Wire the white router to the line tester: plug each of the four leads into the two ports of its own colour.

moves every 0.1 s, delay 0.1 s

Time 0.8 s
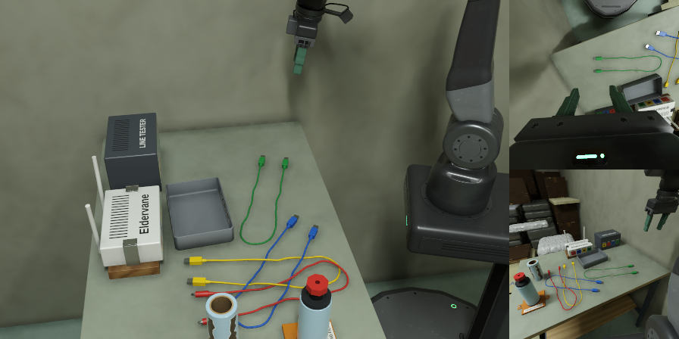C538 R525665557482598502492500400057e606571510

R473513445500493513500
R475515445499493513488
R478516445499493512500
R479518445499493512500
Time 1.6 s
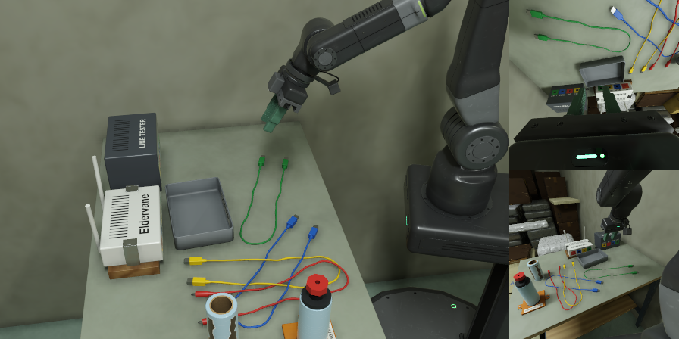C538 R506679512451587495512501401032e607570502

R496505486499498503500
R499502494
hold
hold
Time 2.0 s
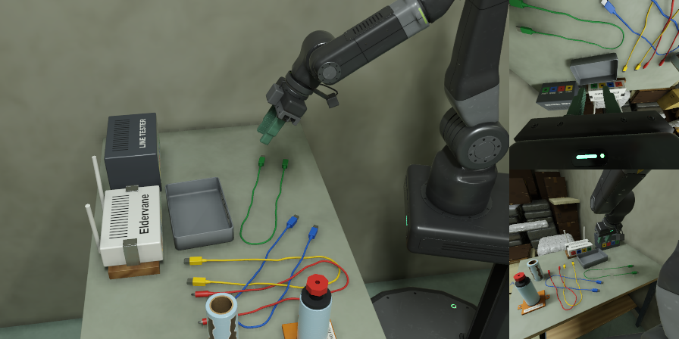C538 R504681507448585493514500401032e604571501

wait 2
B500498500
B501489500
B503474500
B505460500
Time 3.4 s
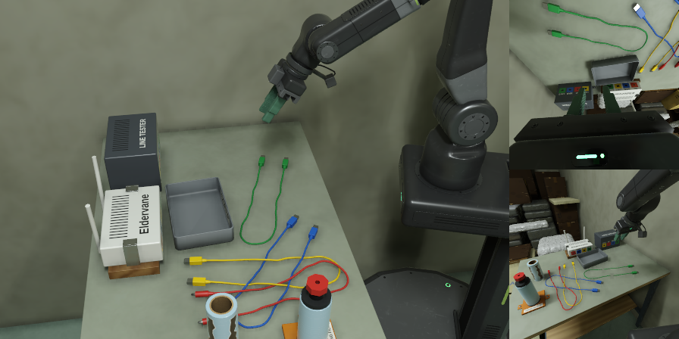C538 R506681529448585493514500401032e606571524

hold
hold
hold
R494503500500499497500
R486507499501499494500
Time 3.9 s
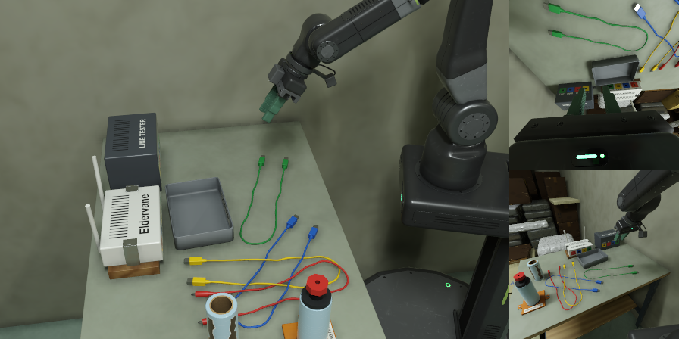C538 R506681530448585492514500401032e606571524

R476512498502498490500
R468516498503497486500
R461520498503497483500
R458522497504496481500
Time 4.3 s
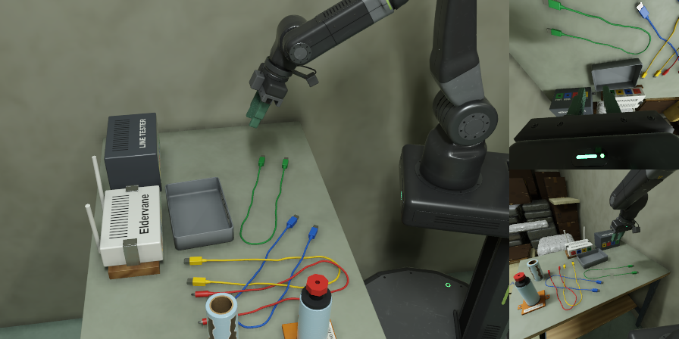C538 R494687529464593494518500402032e584577522

R458525497504496481500
R461529497504497483500
R468536498503497487500
R477542499503498490500
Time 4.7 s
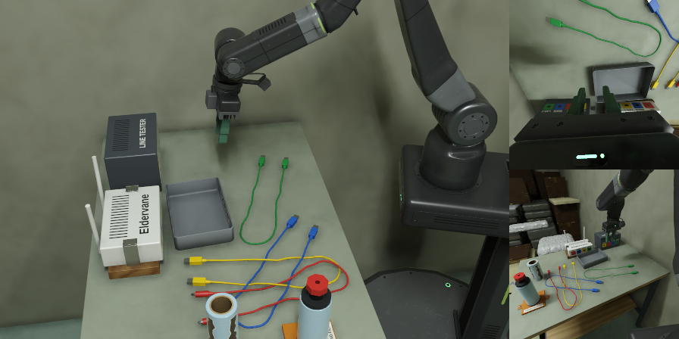C538 R476700528492600498523500403032e556594519

R487547499502499494500
R494549499
R499543500500500500500
R501534501
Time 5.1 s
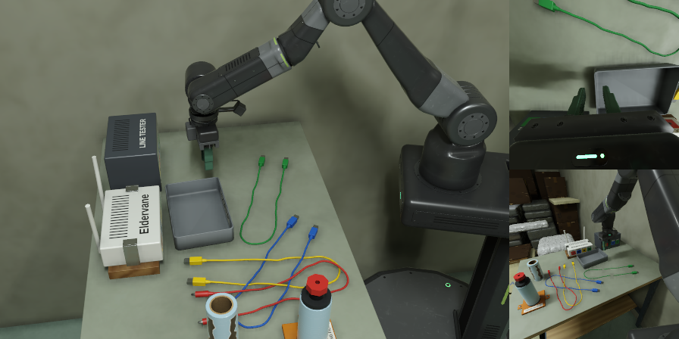C538 R470718527500600500525500403032e544604518

R501523500
R501513500500500500497
R501505500
hold
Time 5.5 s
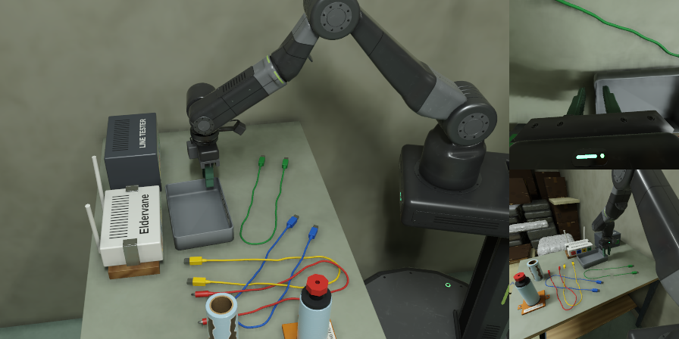C538 R470730527500600500525500403032e540610518

hold
R501499501500500500497
hold
R501499500500500501497
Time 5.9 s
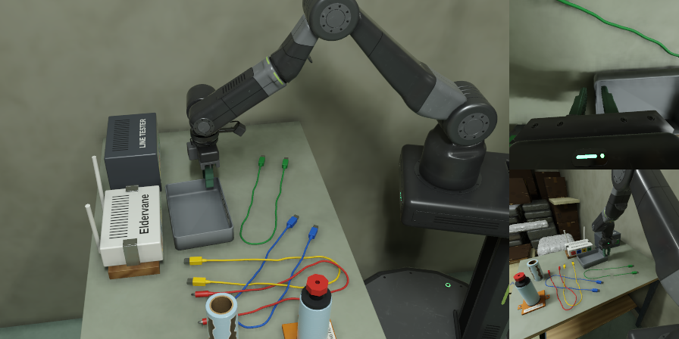C538 R470730527500600500525500403027e539610518

hold
R501499500500499500497
hold
R501499501500500500497
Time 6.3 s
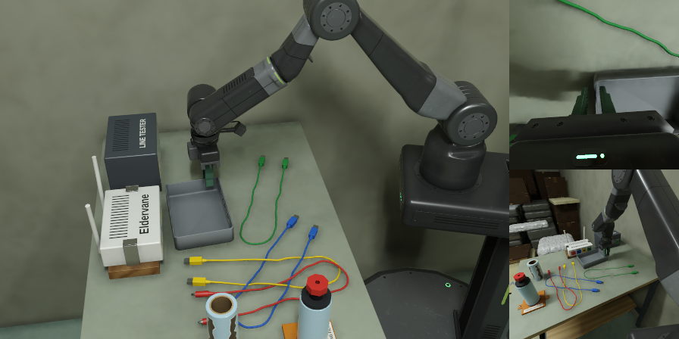C538 R470730527500600500525500403021e539610518

hold
R501499500500500500497
hold
R501500500500500500497
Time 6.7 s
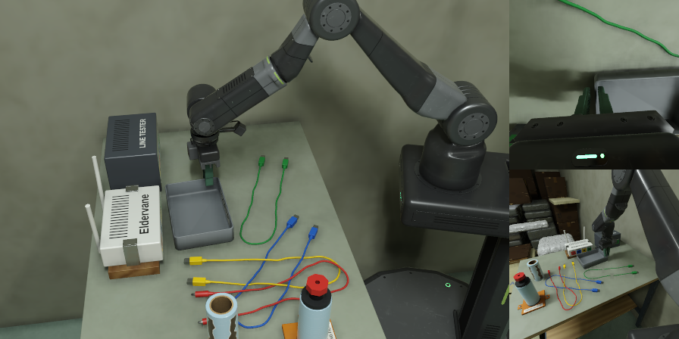C538 R470730527500600500525500403015e539610518

hold
R501499500500500500497
hold
R501499501499500500497
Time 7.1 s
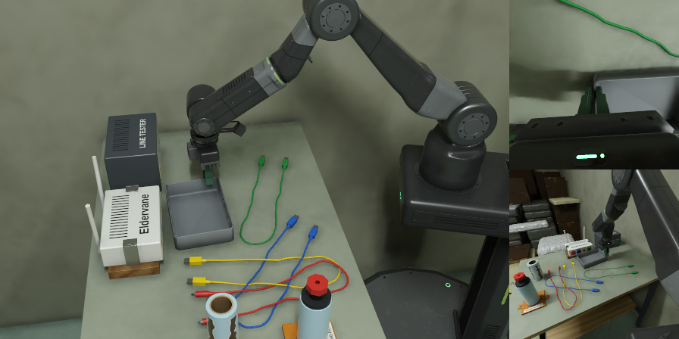C538 R470730527500600500525500403007e539610517

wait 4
R501499500
hold
R502498500
hold
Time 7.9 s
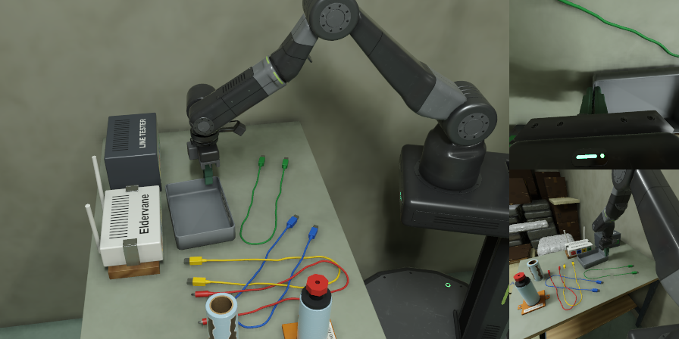C538 R470730527500600500525500403003e539610518

hold
hold
R506499501
R513499502
R517499503
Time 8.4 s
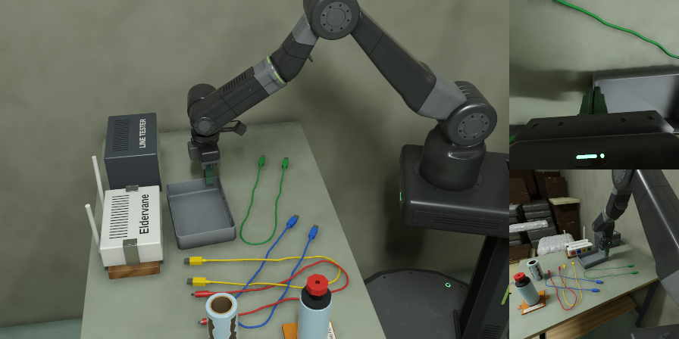C538 R471730527500600500525500403003e540610518

R517498503
R516499503
R514499502
R509499501500500500500
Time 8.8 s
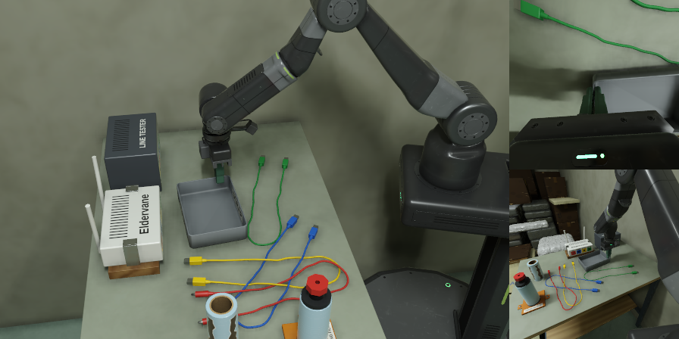C538 R479730529500600500525500403003e544605518

R504499501500500500529
hold
hold
hold
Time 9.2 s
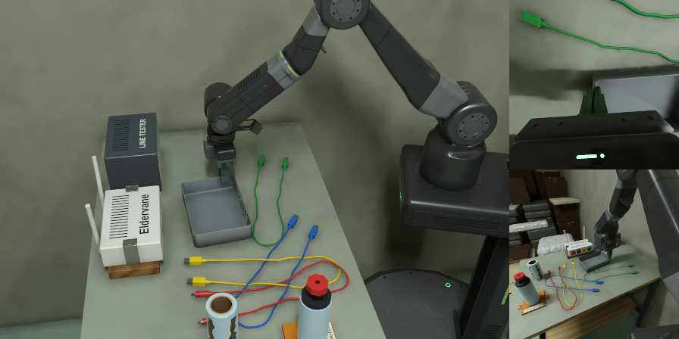C538 R480730529500600500525500403003e544605518

hold
hold
hold
hold
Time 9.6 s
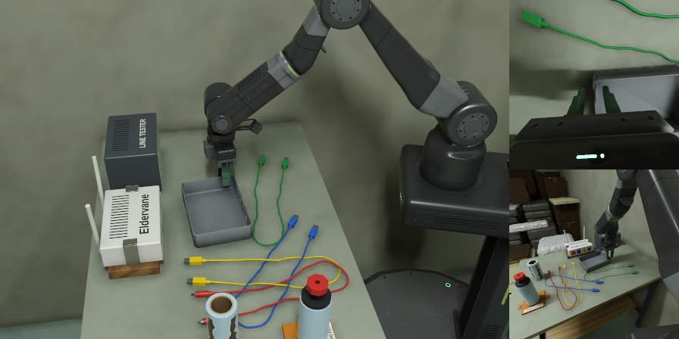C538 R480730529500600500525500403032e544605518

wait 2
R501493500
R501485500
R501477500
R501473500
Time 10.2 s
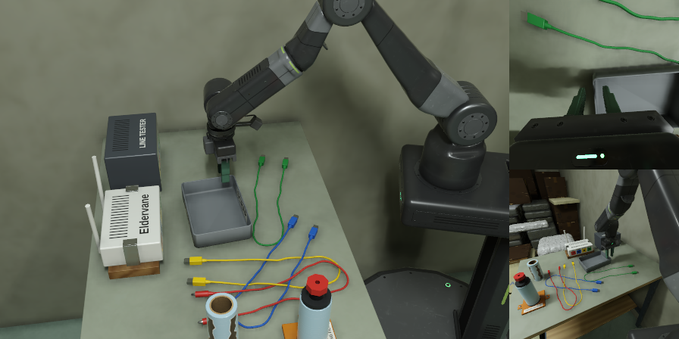C538 R480726529500600500525500403032e546603519

R501475500
R501482500
R501490501
hold
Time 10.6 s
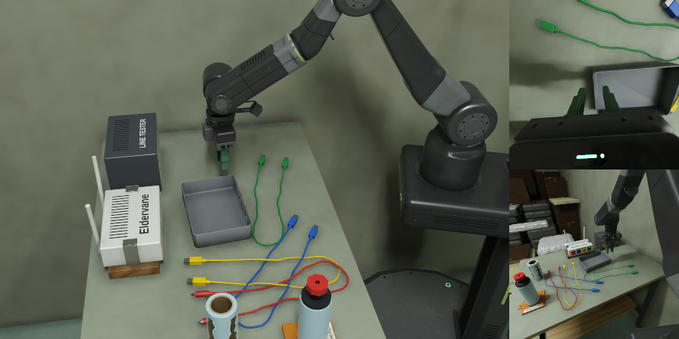C538 R480717529500600500525500403032e550598519

hold
R501500500
R502500499500500500490
R506499496500501501500
R510498491
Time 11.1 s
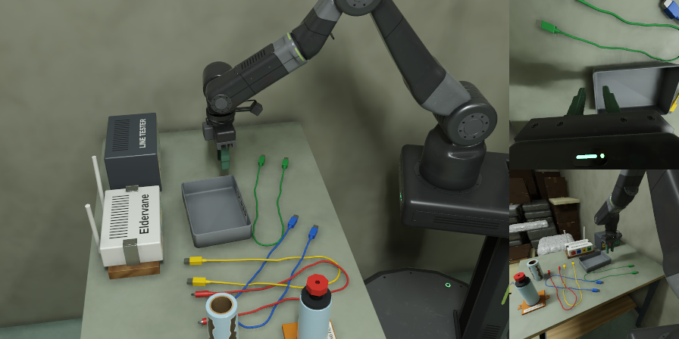C538 R481717528500600500525500403032e551598519

R506497477500502502500
R498498463499503503500
R492499453499503503500
R489500449499504503500
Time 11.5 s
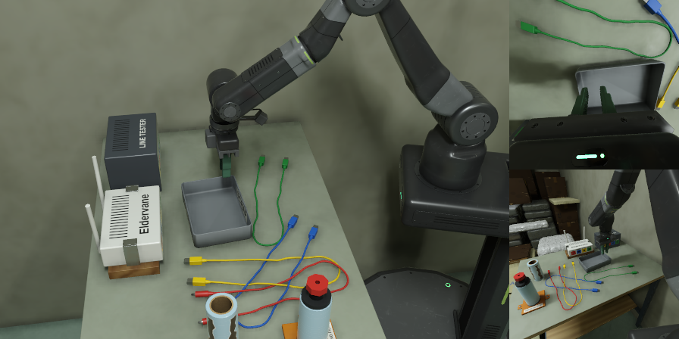C538 R481716516497600499521500402022e553596514

R488499447499504503500
R487499447499504503500
R487499447499504503500
R487499448499504504500
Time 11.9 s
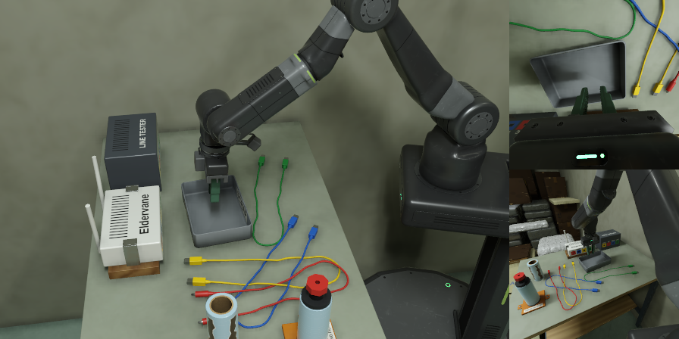C538 R475716493493600499515500401022e552599503

R487501448499504504500
R488503450499504504500
R491511460499503503500
R494519472499502502500
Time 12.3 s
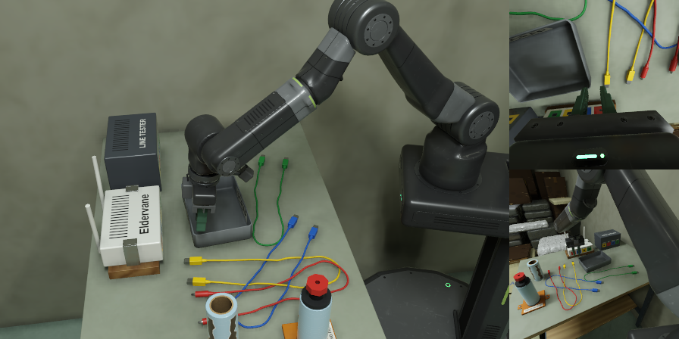C538 R469717470487599499509500400022e551605491

R496519485
R499514495500501501500
R501506501
hold
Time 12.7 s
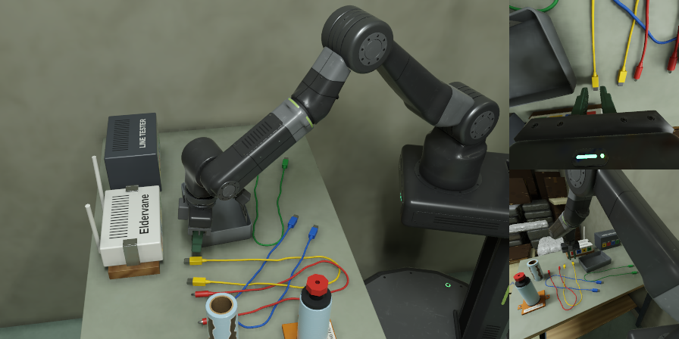C538 R468725464486599499507500400022e548612485

R501499501
hold
R501500501
R500506501
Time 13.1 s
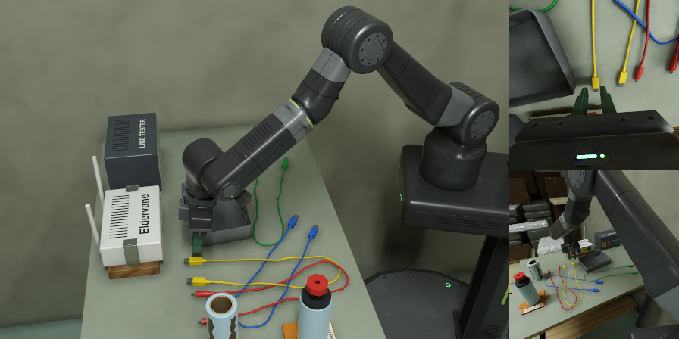C538 R468725464486599499507500400022e548612485

R499514500500501500500
R498521500500502500500
R498524500
R499519500
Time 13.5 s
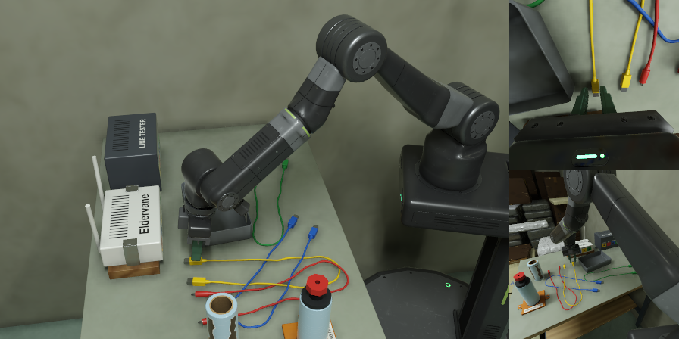C538 R467734464486599500505500400022e544617483

R501512500
R502505501
hold
hold
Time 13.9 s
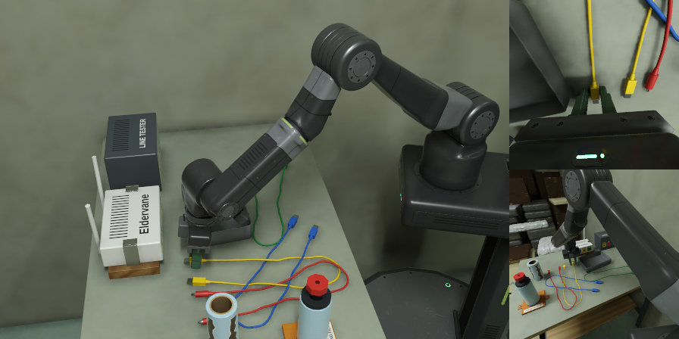C538 R467737464485599499505500400022e543619483

R501500501500501500478
hold
hold
hold
hold
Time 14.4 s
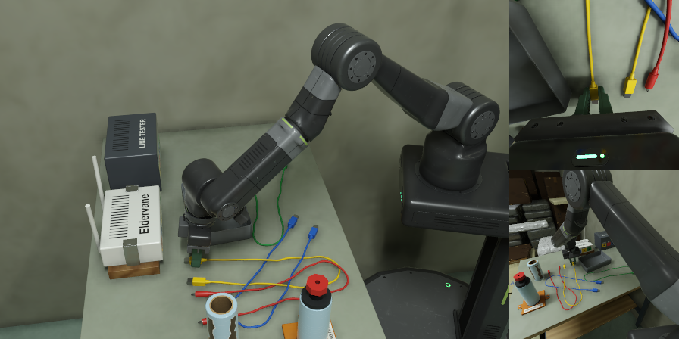C538 R467737464485599499505500400014e543619483

hold
R501492501
R501481501
R501467504
R500460509500499500500
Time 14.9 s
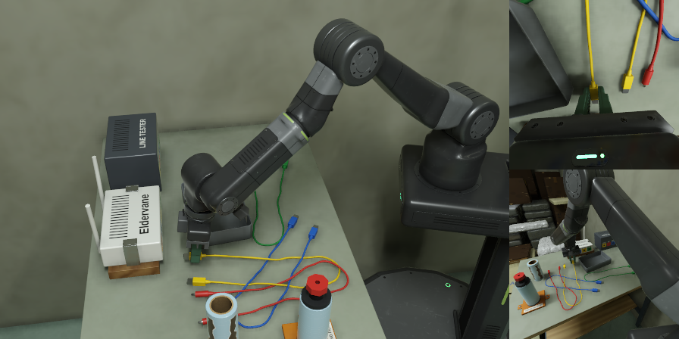C538 R467732464486599499505500400014e545617483

R496466524
R492477539500498500500
R490489548500498500500
R490496551500498500500
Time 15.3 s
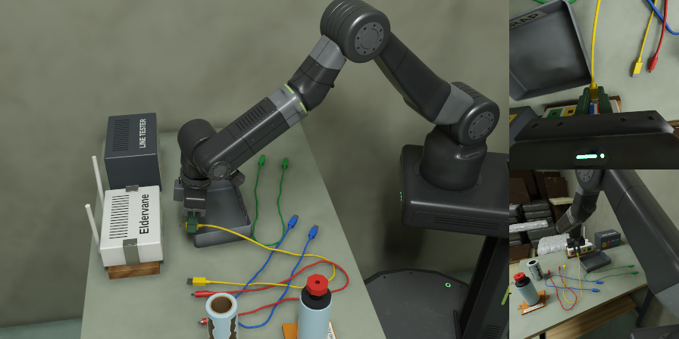C538 R464720477486599499507500400014e547609491

R490500552500498500500
R490501552500498500500
R491501551500497500500
R490500551
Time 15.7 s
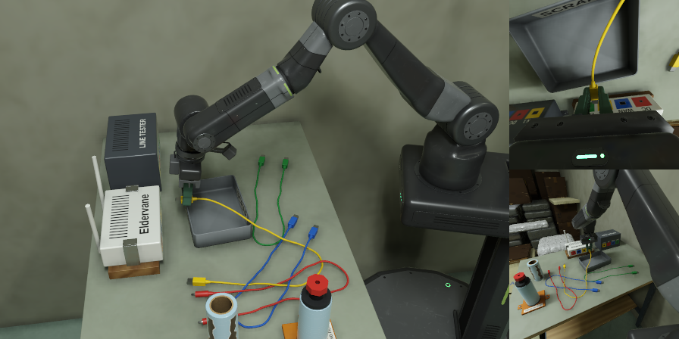C538 R459720499486599498510500401014e544608503

R490500552501498501500
R490500552501498501500
R489501551500498501500
R489503548500498500500
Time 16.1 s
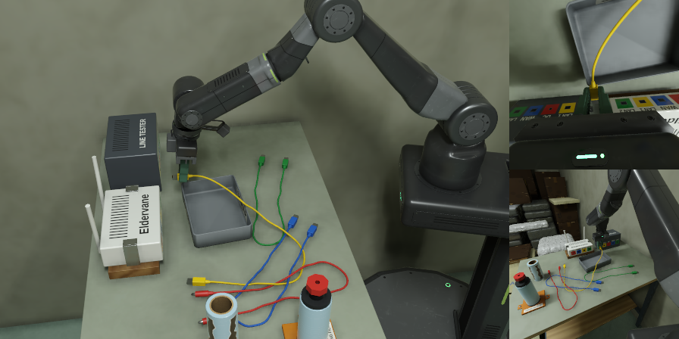C538 R455720522485599498514500401014e540610514

R487508538500498500500
R486512525
R489511513
R494507503
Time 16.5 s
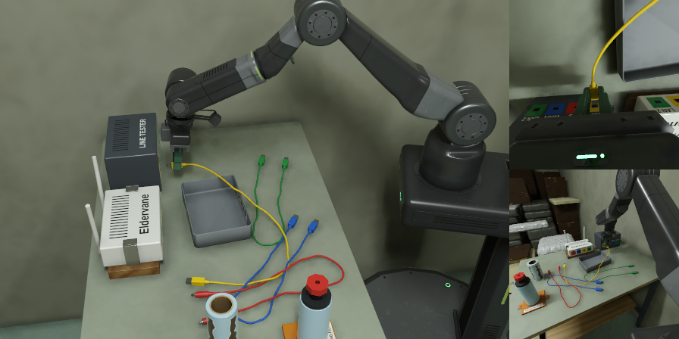C538 R449725536486599497516500401014e535616523

R498503500
hold
hold
hold
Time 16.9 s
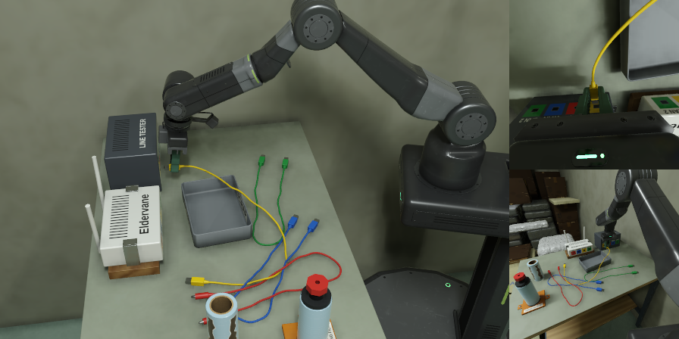C538 R447726537485599498516500401014e533618524

R500500499
R498501498
R496501498
R496500499
